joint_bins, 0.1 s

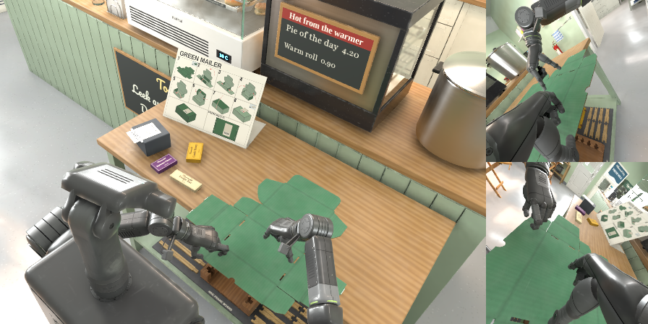R joints 52 23 -49 81 73 -74 -41, 509 -53 845, -1 0 -100, 18 98 0, 70, tips 15 -12 123, 16 101 125, 7 44 75, -10 40 66, -22 39 60. L joints 12 41 -36 126 38 -56 2, 362 94 813, 13 -14 -98, -65 74 -19, 29, tips 16 -17 107, 16 -77 107, 7 -44 75, -10 -40 66, -21 -39 59. Torso joints 297. Base. Camera -140 -371 1896, 58 42 -70, 62 -78 5

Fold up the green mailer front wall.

126 128 128 126 128 130 124 187 128 128 128 128 128 128 128 128 128 128 128 128 128 128 128 119 128 129 126 122 144 126 76 128 128 128 128 128 128 128 128 128 128 128 128 128 128 128 128 128 128 128
